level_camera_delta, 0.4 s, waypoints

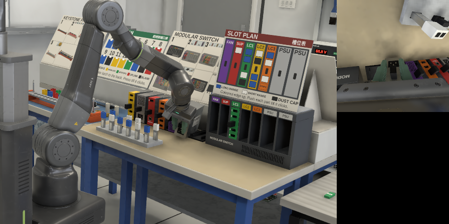R 76 522 1870, 4 85 53, -88 -22 43, 28. Base. Camera 574, 2 24 97, 100 -7 0

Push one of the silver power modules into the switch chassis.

R502516515500501500500 B500500500
